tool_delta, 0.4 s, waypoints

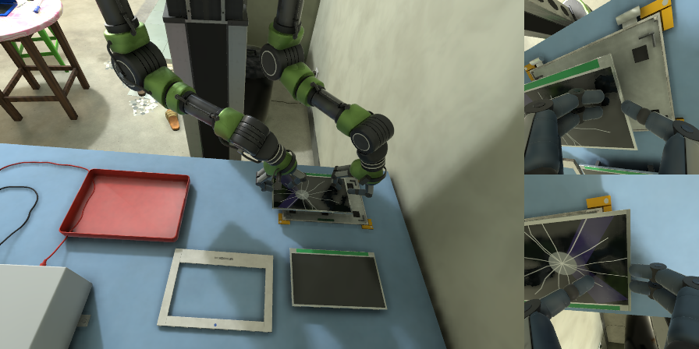R 116 665 448, 15 99 -1, -99 15 3, 42, tips 0 -30 130, 12 29 130, -12 29 131. L 311 662 453, -24 96 11, 87 26 -41, 21, tips 0 20 130, 12 -18 131, -12 -18 131. Base. Camera 712, 7 80 60, 100 -9 0

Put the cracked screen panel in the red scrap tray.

R520597480500500503485t500500500i500490497m500490497 L435414520501501503484t500489494i500500500m500500500 B500500500
